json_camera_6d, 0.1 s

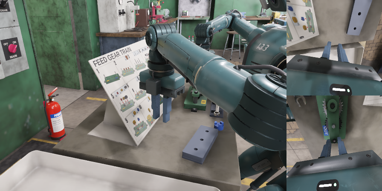R 268 -91 1052, 3 92 39, -99 -3 14, 22. L 49 55 604, 3 92 39, 78 23 -59, 22. Base. Camera 1274, -2 -92 -39
{"right": {"position": [0.268, -0.091, 1.052], "rotation": [-0.138, 0.390, -0.910, -0.990, -0.031, 0.137], "gripper": 0.022}, "left": {"position": [0.049, 0.055, 0.604], "rotation": [0.630, -0.318, 0.708, 0.776, 0.225, -0.589], "gripper": 0.022}, "base": [0.000, 0.000, 0.000]}

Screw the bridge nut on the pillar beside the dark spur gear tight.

{"right": {"position": [0.268, -0.091, 1.052], "rotation": [0.359, 0.358, -0.862, -0.933, 0.162, -0.321], "gripper": 0.022}, "left": {"position": [0.049, 0.055, 0.604], "rotation": [0.630, -0.318, 0.708, 0.776, 0.225, -0.589], "gripper": 0.022}, "base": [0.000, 0.000, 0.000]}
